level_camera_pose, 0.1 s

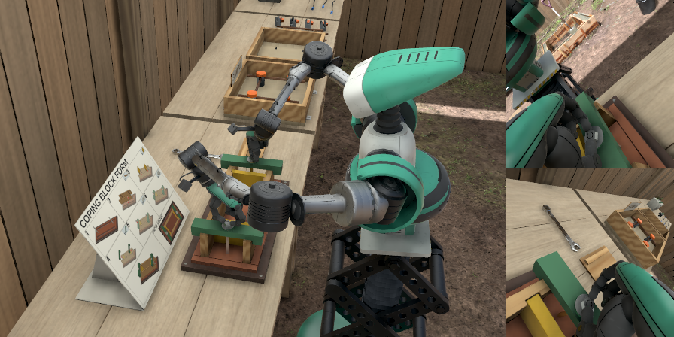R 27 1015 1548, 0 100 0, -23 0 97, 5, tips 19 32 106, 18 60 108, 7 45 63, -10 43 56, -22 42 51. L -42 1014 1210, 0 100 -1, -95 0 31, 5, tips 16 -32 106, 18 -59 109, 7 -45 62, -10 -43 56, -22 -42 51. Base. Camera 1148, 1 56 83, 100 -3 0
R507754637500600500477500597005t500500500i500500500m500500500r500500500l500500500 L489753553500600499405500531005t500500500i500500500m500500500r500500500l500500500 B500500500

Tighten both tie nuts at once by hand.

R507754637501600500475500597002t500501500i501498499 L489754553500600499404501527002t500499499i500502499l501501500
